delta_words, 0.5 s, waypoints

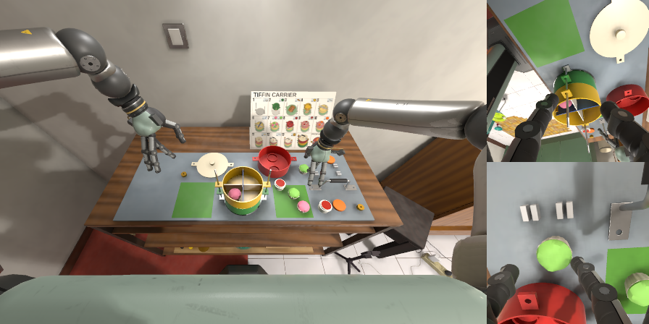R 305 613 450, -6 100 4, 0 4 -100, 56, tips 0 -63 145, 23 93 137, 0 11 156, -23 93 137. L -236 412 378, 36 93 -10, 42 -6 90, 45, tips 0 44 145, 23 -92 137, 0 -18 157, -23 -92 137. Base. Head 0 52. Camera 695, 0 79 61, 100 0 0

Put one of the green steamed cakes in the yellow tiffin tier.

R left 1 down 39 tipaway 0 open 1t500499500i500500500m500499500r500500500 L right 0t500500500i500500500m500500500r500500501 B500500500 E501500
